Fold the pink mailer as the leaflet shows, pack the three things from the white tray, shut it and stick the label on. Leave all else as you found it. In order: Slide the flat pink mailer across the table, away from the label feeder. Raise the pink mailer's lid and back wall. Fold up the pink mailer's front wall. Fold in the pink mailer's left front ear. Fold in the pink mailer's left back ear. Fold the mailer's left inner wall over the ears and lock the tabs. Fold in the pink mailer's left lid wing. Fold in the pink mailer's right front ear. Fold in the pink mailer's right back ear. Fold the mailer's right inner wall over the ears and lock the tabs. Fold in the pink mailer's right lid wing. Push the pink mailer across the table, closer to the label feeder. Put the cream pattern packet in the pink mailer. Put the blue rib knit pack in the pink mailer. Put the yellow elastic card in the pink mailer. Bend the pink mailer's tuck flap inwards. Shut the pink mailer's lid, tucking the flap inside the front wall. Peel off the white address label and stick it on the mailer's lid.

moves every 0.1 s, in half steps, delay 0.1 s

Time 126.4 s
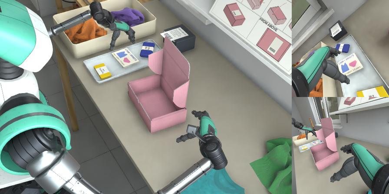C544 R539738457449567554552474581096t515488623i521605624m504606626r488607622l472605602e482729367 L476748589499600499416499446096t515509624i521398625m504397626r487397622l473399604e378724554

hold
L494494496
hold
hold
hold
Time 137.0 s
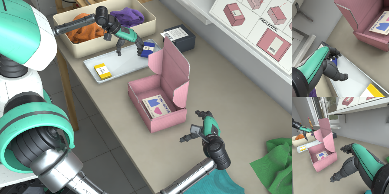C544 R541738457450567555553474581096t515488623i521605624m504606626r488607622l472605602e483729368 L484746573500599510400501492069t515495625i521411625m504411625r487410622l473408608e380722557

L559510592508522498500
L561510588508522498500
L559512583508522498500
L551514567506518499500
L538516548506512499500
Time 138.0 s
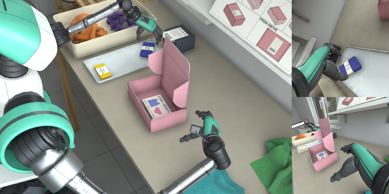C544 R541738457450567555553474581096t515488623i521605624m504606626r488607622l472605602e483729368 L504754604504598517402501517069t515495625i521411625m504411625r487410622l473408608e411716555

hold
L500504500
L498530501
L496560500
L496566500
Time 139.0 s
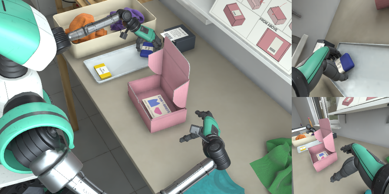C544 R540738457450567555553474581096t515488623i521605624m504606626r488607622l472605602e483729368 L503767603505598518402502518069t514496624i521412625m504411625r487410622l473408608e411720553

hold
Li501498500
Lt501497500i501503500m500503500r500503500l500503501
L498512501i500502500m500501500r500505500l500504501
L498510501t501491500i500505500m500502500r500507500l500507501
L498508501t501485500i500509501m500503500r500506500
L498504501t502483500i500510501m500504500
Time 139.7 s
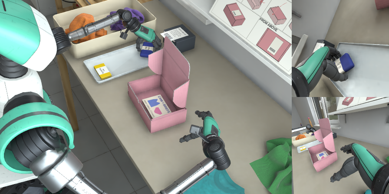C544 R540738457450567555553474581096t515488623i521605624m504606626r488607622l472605602e483729368 L503767603505598517402502518068t514496624i520412625m504412625r487415622l473413610e411720553

L498490501t502485499i500510500m500505499r500503500l500503500
L499470503t501488499i500511499m500506499l500505500
L499452503
L500450500t500488498i500510499m500505500r500502500l500504500
L499468498t500487498r500502500
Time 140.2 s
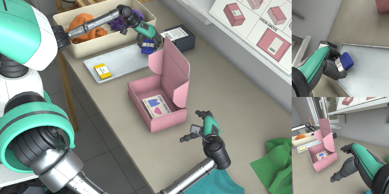C544 R541738457450567555553474581096t515488623i521605624m504606626r488607622l472605602e483729368 L503761604504598517402501518053t515486625i520418625m504418625r487418622l473420610e410718554

L500486500m500503500
hold
hold
L472486473500490500500
L445472444500482500500
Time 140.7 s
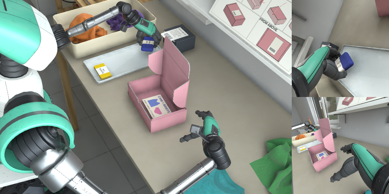C544 R541738457450567555553474581096t515488623i521605624m504606626r488607622l472605602e483729368 L503758603504598517401501517053t515486624i521418625m504418625r487419622l473422610e410717554

L430466422500478500500
L433464414500476500500
L441466406500476500500
L447470401498476501500
L455474400498476501500
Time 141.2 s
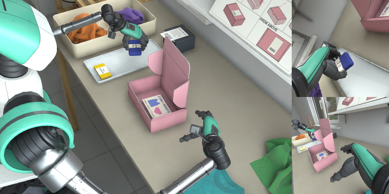C544 R540738457450567555553474581096t515488623i521605624m504606626r488607622l472605602e483729368 L489750585502598519400502499053t515486624i521418625m504418625r487419622l473422610e385722557

L462476401498476501500
L471480401498476501500
L479484399498476501500
L488486395498478501500
L497488389500478500500
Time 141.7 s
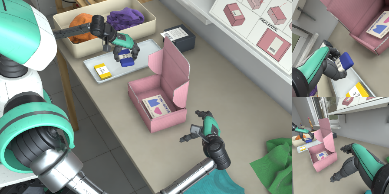C544 R540738457450567555553474581096t515488623i521605624m504606626r488607622l472605602e483729368 L480745557498598518403502476053t515486624i521418625m504418625r487419622l473422610e377724555

L509490387500480500500
L521494389500482500500
L538496394499488503500
L554498399499492503500
L567500407
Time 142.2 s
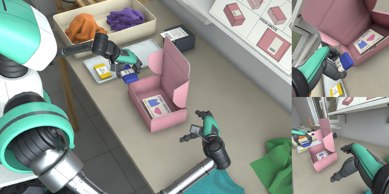C544 R540738457450567555553474581096t515488623i521605624m504606626r488607622l472605602e483729368 L485743528494598517408501462053t515486624i521418625m504418625r487419622l473422610e394733548

L573500415500498500500t499487498r501502500
L580504430
L587510446
L585528469
L574546488
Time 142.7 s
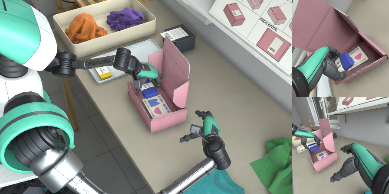C544 R541738457450567555553474581096t515488623i521605624m504606626r488607622l472605602e483729368 L506745510493598517408501460053t514486624i521418625m504418625r488419622l473422610e419735534

L548570499
L521590501
L504584503e471520500
L497560504t501489499i500507500e478512504
L497528504t500495500i500503500m500501500r500501500
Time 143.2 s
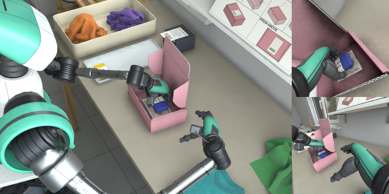C544 R541738457450567555553474581096t515488623i521605624m504606626r488607622l472605602e483729368 L514763509493598517408501460053t514486624i521418625m504418625r488419622l473422610e421737529

Lt500501500i500499500m500499500r500499500
L498504501l500499500
Lt500501500i500498500m500498500r500498500l500497500
Lt500501500i500497500m500497500r500497500l500496500
Lt500504500i500494500m500495500r500495500l500494500
Lt501507500i500491500m500495500r500494500l500492500
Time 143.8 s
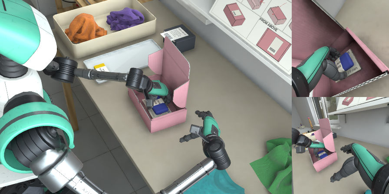C544 R540738457450567555553474581096t515488623i521605624m504606626r488607622l472605602e483729368 L514765509494598517408502460056t514489624i520418625m504417625r488417622l473420610e420738529

Lt501508500i501491500m500497500r500496500l500493499
Lt502507500i501496500
Li500502500l500498499
Lt501500500
Lt500499500i500501500
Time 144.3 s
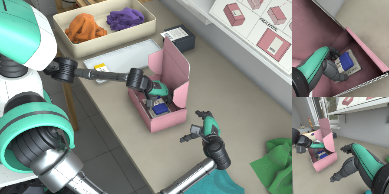C544 R541738457450567555553474581096t515488623i521605624m504606626r488607622l472605602e483729368 L514766510494598517408501460071t515497624i521410625m504412625r488411622l474414610e420738529

Lt500493500i500502500m500501500
Lt500488500i500504500m500503500
L500498500
L498464501t500494500m500503500r500506500l499500500
L497420499t500497500l499503500
L481402498l499501500
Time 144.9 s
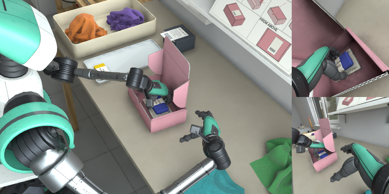C544 R541738457450567555553474581096t515488623i521605624m504606626r488607622l472605602e483729368 L514763510494598517408501460059t515488624i521413625m504415625r488412622l474413610e420738529

L462414498t500503500r499500500l499498499
L435438513t500504500m500499500r500498500
L415460526t500504500r500497500
L410482549l499495499e429504551
L417492568498498501500e416498557
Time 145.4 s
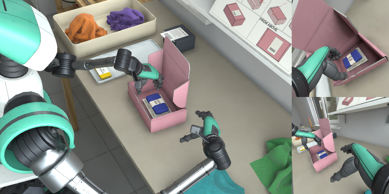C544 R541738457450567555553474581096t515488623i521605624m504606626r488607622l472605602e483729368 L502744511494598517408502461061t515490624i521414625m504415625r488415622l473417611e418736534

L425498584
L429500593l499496499
L434502595497500499500
L438504598496498500500
L439508597495498498500
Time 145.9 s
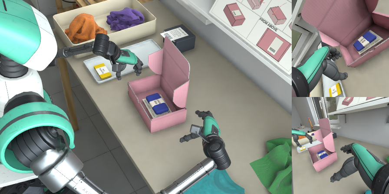C544 R541738457450567555553474581096t515488623i521605624m504606626r488607622l472605602e483729368 L482743532495599515408502460062t515492624i521414625m504415625r488414622l472411609e393733548

L441510596492496497500
L435514592490496498500
L428516587489496496500
L424522573489496494500
L422526561487494495500
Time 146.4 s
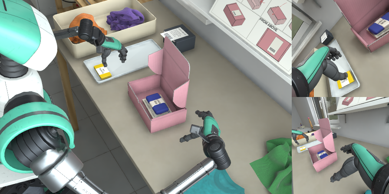C544 R541738457450567555553474581096t515488623i521605624m504606626r488607622l472605602e483729368 L466746556498600507410501457062t515492624i521414625m504415625r488414622l472411609e364723552

L444532540
L474532519497498499500
L495522504
hold
L500502500
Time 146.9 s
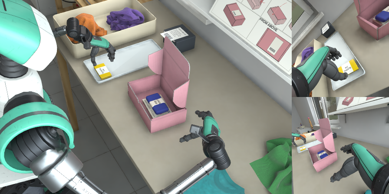C544 R541738457450567555553474581096t515488623i521605624m504606626r488607622l472605602e483729368 L455753564501600501410501455062t515492624i521414625m504415625r488414622l472411609e350725544

hold
L500502500
L499526498
L498556496
L498566496
L499554498
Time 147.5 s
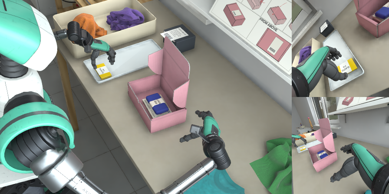C544 R541738457450567555553474581096t515488623i521605624m504606626r488607622l472605602e483729368 L455759564500600501411501455062t515492624i521414625m504415625r488414622l472410609e349726542

L500540500
L500528500
L497516499
L497510499
hold
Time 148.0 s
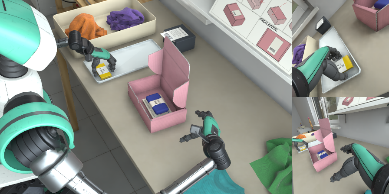C544 R540738457450567555553474581096t515488623i521605624m504606626r488607622l472605602e483729368 L455768564501600501411501455062t515492624i521415625m504415625r488414622l472410609e349728540

hold
L497508499t500498500i500502500m500501500r500501500l501500500
L497504499t500493500i500508500m500507500r500507500l501506500
Lt500487500i500512500m500512500r500512500l501511500
Li500512500m500512500r500512500l500510500
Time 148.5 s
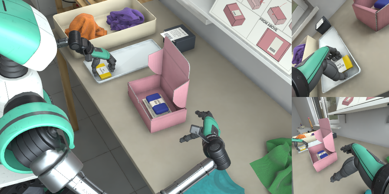C544 R540738457450567555553474581096t515488623i521605624m504606626r488607622l472605602e483729368 L455768564500600501411501455057t515489624i521417625m504418625r488418622l473414610e349728540

Lt500496500i500501500m500499500r500504500
Lt501492499i500501500m500498500r500501500l499503500
Lt501486498i500504499m500500499r500502499
L500502500t501486498
L500486500t500485498i500508499m500504499l500502500
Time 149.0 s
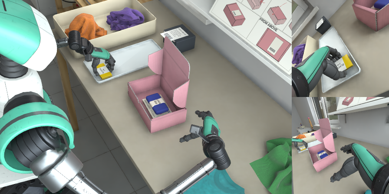C544 R540738457450567555553474581096t515488623i521605624m504606626r488607622l472605602e483729368 L454768564500600501411501455046t515484624i521423625m504422625r487424622l472423609e349728540

L500466500l500502500
L501450502i500509499
L500450500l500501500
L500470500
L500488500
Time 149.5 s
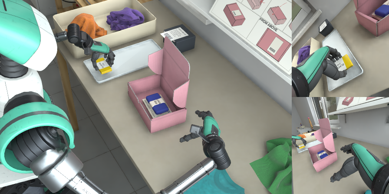C544 R541738457450567555553474581096t515488623i521605624m504606626r488607622l472605602e483729368 L455759564500600501411501455045t516483624i521423625m504423625r487424622l472425609e349727542

hold
hold
L529470482500502500500
L558442464500504500500
L572434451500504500500
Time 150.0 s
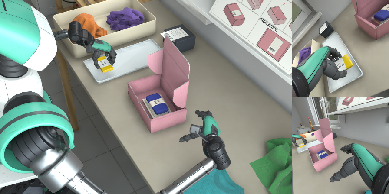C544 R540738457450567555553474581096t515488623i521605624m504606626r488607622l472605602e483729368 L458754562501600501410501456045t516483624i521423625m504423625r487424622l472425609e351726544

L568446442500504500500
L560462430
L555476419499502498500
L555486410497502499500
L558490407t499486498i500508499
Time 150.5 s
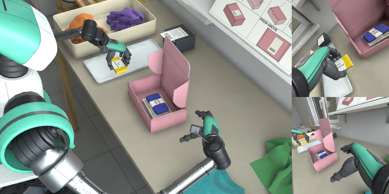C544 R540738457450567555553474581096t515488623i521605624m504606626r488607622l472605602e483729368 L475744544500600501409500458045t516483624i521423625m504423625r487424622l472425609e372725554

L560494406499502498500
L560496408
L564498410500502500500
L568500415
L573504426
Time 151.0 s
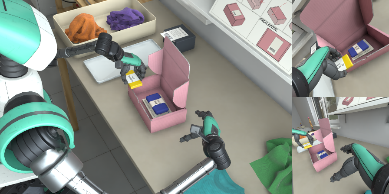C544 R541738457450567555553474581096t515488623i521605624m504606626r488607622l472605602e483729368 L491743521500600501409500459045t515483624i521423625m504423625r487424622l472425609e398734546

L578506439
L585516460
L587532479
L562558495
L529574502
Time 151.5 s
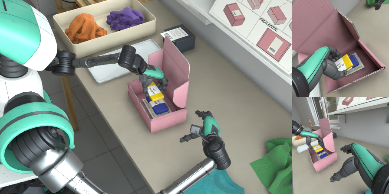C544 R541738457450567555553474581096t515488623i521605624m504606626r488607622l472605602e483729368 L510747509499600501409500460045t515483624i521423625m504423625r487424622l472425609e419734535

L507566506
L500546504t499489499i500506500r500502500
L499522503t500496500i500502500m500501500r500501500
Lt500501500i500499500m500499500r500499500l500499500
L498502501t500501500i500498500m500498500r500499500l500498500
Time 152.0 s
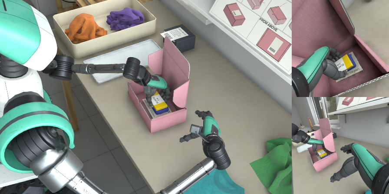C544 R541738457450567555553474581096t515488623i521605624m504606626r488607622l472605602e483729368 L514760510500600501408500460047t515485625i521422625m504422625r487423622l472425609e417738533

Lt500502500i500498500m500498500r500498500l500497500
Lt500502500i500497500m500497500r500497500l500497500
Lt500506500i500495500m500493501r500493500l500493500
Lm500492501l500491500
Lt500504500m500491501
Lt500501500m500498500
Lm500501500l500499500
